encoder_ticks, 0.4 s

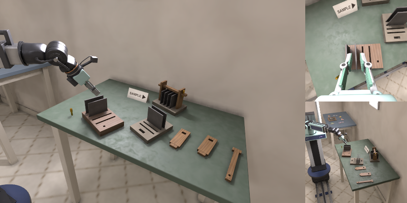R joints -43 91 19 19 15 -60 -27, 464 461 1001, 23 52 -82, 92 -39 1, 22. Torso joints 688. Base. Camera 970 -73 1370, -32 81 -50, 91 41 9
1553,3086,19,19,2216,1367,1737,22,688,0,0,2048

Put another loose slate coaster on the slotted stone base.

1553,3077,19,19,2219,1374,1731,22,688,0,0,2048
